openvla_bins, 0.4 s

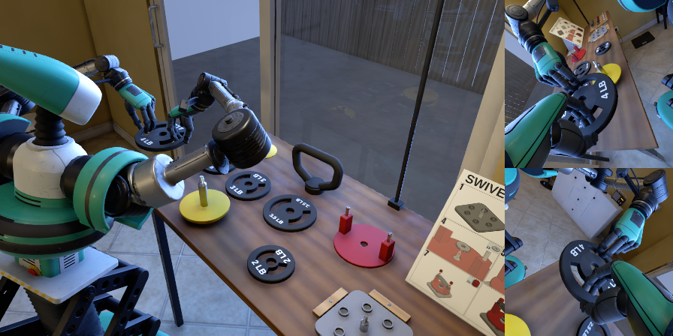R -210 -88 1238, -2 81 58, -86 -31 40, 13, tips 14 37 124, 24 65 125, 6 65 125, -10 42 56, -22 42 51. L -346 -128 1303, 7 83 55, -87 -21 44, 13, tips 15 -37 124, 23 -64 125, 7 -65 125, -10 -42 56, -22 -42 51. Base. Camera 803, -3 -83 -56

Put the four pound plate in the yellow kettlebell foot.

128 129 128 128 128 128 0 128 128 128 128 128 128 128 128 128 128 128 128 128 128 128 128 128 128 128 128 128 0 128 128 128 128 128 128 128 128 128 128 128 128 128 128 128 114 96 122
